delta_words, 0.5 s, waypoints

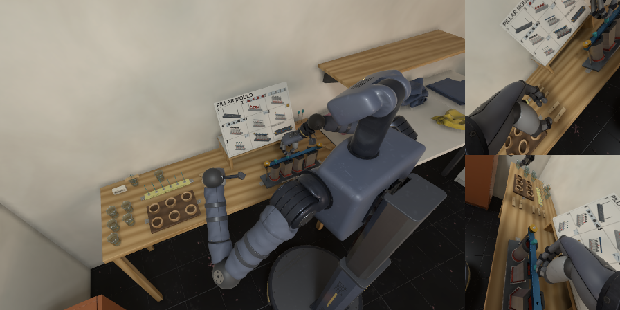R 205 926 871, -1 100 0, -99 -1 15, 0, tips 15 40 124, 21 51 124, 4 53 124, -10 41 65, -22 40 59. L -117 879 651, 0 100 0, 7 0 -100, 31, tips 16 -24 124, 24 -70 125, 7 -70 125, -10 -40 66, -22 -39 59. Base. Camera 1097, -6 72 69, 100 8 0

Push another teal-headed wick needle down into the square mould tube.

R right 1 down 4 near 4 tipaway 0t501501500i500507502m501498500r500500500l501500499 L down 1 away 1 close 1t500500500i500500500r500500499l500500500 B500500500
